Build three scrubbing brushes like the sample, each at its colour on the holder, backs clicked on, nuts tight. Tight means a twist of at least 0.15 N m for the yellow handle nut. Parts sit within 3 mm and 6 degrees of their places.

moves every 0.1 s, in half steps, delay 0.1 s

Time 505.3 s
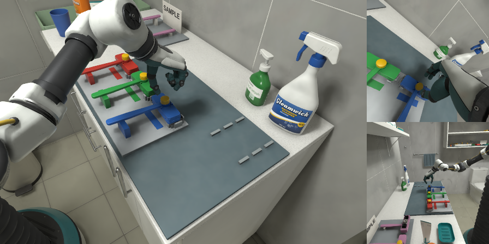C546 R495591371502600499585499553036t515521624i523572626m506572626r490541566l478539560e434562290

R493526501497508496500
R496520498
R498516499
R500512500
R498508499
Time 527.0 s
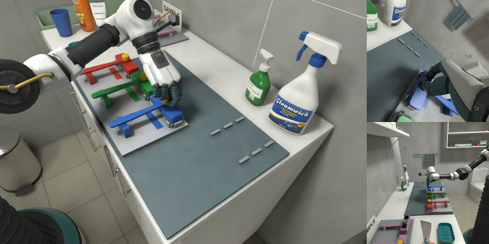C546 R496601370501600499563499422000t528551617i522554623m508556623r490543556l478542551e420565336

Rt489497502i500497499m498493498
Rt489493504i500498500m499495499
Rt489490504i500499500m500496499
Rt488488505i500499500m500497499
R489504504501500503500t488486506i501500500m500498500r500500501l501500501
R490502502t488485506r500499503l501499502
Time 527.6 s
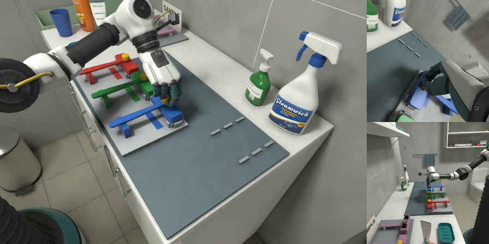C546 R496601371501600499563499422000t527550618i523557625m506558625r490543556l478542551e420565337

R493502501t488485506i501501500m500498500r500499504l501499503
R496500500t488485505m500498499r500499504l500499503
R496498500r500499503l500499503
R496498498r500499503l500499503
R496496498t491490503i500499500
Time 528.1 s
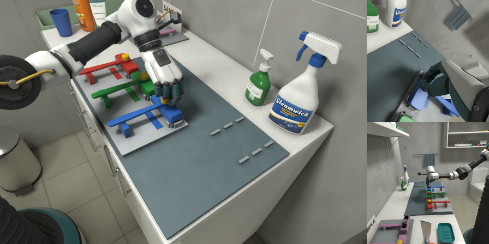C546 R497600371500600500563500422001t522542621i524558625m506558625r490541561l478540555e421564337

R497494501m500498500r500500502
R497494501i500501500m500502500l501500501
R497496501r500500501
Rt496493502i500502500m500504500r500500502l500500502
Rt496492502
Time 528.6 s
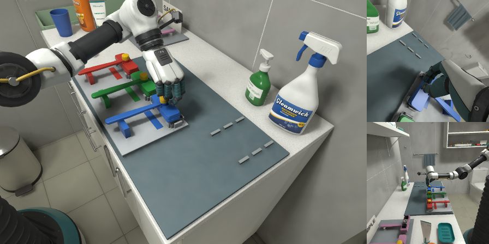C546 R498600371500600500563500422005t518539623i524559625m506559625r490541563l479540557e421563338

Rt495491502r500500502l500500502
hold
Rt495493501r500499501
Rt494493501
R496496500
R497494501
R496492503t494494501
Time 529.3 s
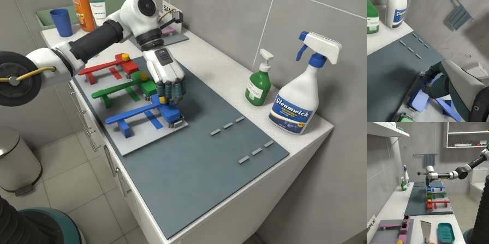C546 R499600371500600500563500422011t516534624i524560625m506561625r490540566l479539559e422563338

R498490504t494494501
R499484502t496497501
R500478500t498500500
R500474500t503504499
R498470499t504505499
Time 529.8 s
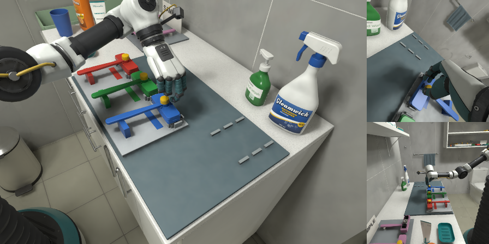C546 R499597372500600500563500422017t510528625i524560625m506561625r490540566l479539559e422561339

R498474499
R496484498t502502500
hold
Rt501501500
hold
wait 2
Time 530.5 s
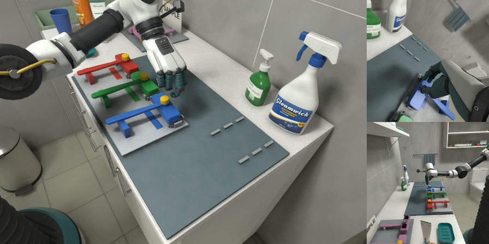C546 R499593372500600500563500422012t515533624i524560625m506561625r490540566l479539559e423560340

R496484498500492500500t500488500i500512500m500512500
R496474498500480500500
R495476497500460500500
R491486496500444500500i500504500
R489494495500432500500
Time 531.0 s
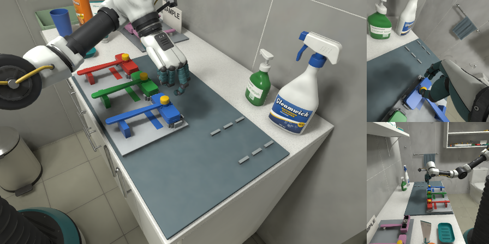C546 R499590372500600499577500436035t515522624i524571625m506572625r490540566l479539559e423563336

R491496496501424498500
R491496496503422499500
R491496496502422501500
R491496496500422500500
R490496497500422500500
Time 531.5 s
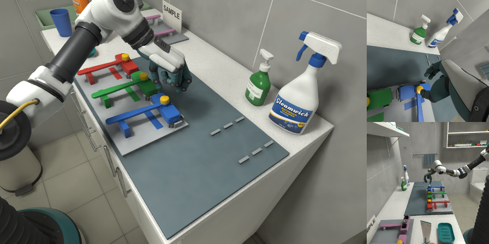C546 R497590371501600500600499499036t515521624i524572625m506573625r490540566l479539559e426571313

R490496497502428501500
R490494497502434501500
R495494497502452501500
R496496498502470501500
R497496501502486501500
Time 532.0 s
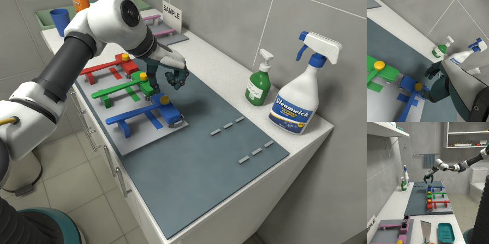C546 R495590371501600500585499552036t515521624i524572625m506573625r490540566l479539559e435562290

hold
hold
hold
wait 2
R498498499498500499500
hold
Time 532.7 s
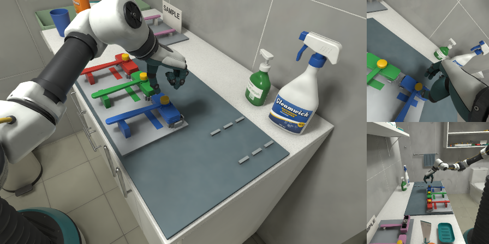C546 R495590371500600501583499556036t515521624i524572625m506573625r490540566l479539559e436559287

R499498502
hold
R497496501
hold
hold
hold
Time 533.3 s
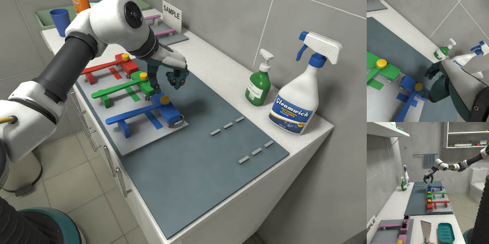C546 R495590371501600500583500556036t515521624i524572625m506573625r490540566l479539559e436560288

R496502500498504499500
R491508500496510498500
R488518501495512496500
R488526501494512495500
R491526500
R496520500
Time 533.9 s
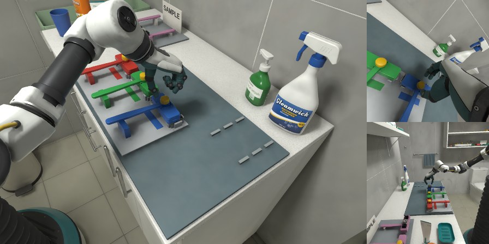C546 R494594371503600497587499549036t515521624i524572625m506573625r490540566l479539559e432566292

R498516499
R498514499
R498508499
R498504499
R497500501
